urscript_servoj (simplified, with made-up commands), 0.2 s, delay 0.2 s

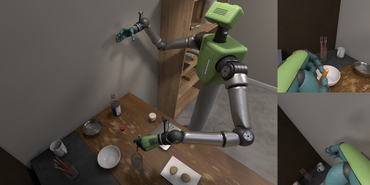R joints 65 34 -24 98 62 -66 79, 650 -132 604, 26 90 -34, 97 -26 4, 96, tips 15 -12 123, 21 106 124, 4 106 125, -13 107 122, -28 104 102. L joints 10 58 -13 93 56 -22 49, 625 422 234, 53 -51 -68, -83 -46 -31, 2, tips 17 -34 106, 19 -57 108, 6 -45 65, -10 -42 59, -22 -41 53. Camera 621 888 1012, -3 -75 -67, -100 8 -5
right: servoj([1.1397, 0.5876, -0.4162, 1.7161, 1.0794, -1.1476, 1.3838])
right: rq_move(0)
right: set_thumb([0.015, -0.012, 0.123])
right: set_index([0.021, 0.106, 0.124])
right: set_middle([0.004, 0.106, 0.125])
right: set_ring([-0.013, 0.107, 0.122])
right: set_little([-0.028, 0.104, 0.102])
left: servoj([0.1819, 1.0169, -0.2191, 1.6266, 0.9702, -0.3846, 0.8567])
left: rq_move(250)
left: set_thumb([0.017, -0.034, 0.106])
left: set_index([0.019, -0.057, 0.108])
left: set_middle([0.006, -0.045, 0.065])
left: set_ring([-0.010, -0.042, 0.059])
left: set_little([-0.022, -0.041, 0.053])

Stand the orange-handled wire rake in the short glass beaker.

left: servoj([0.1515, 0.9613, -0.2339, 1.5790, 0.8790, -0.2954, 0.8101])
left: rq_move(254)
left: set_thumb([0.017, -0.037, 0.105])
left: set_index([0.019, -0.053, 0.106])
left: set_ring([-0.010, -0.042, 0.058])
left: set_little([-0.021, -0.041, 0.053])
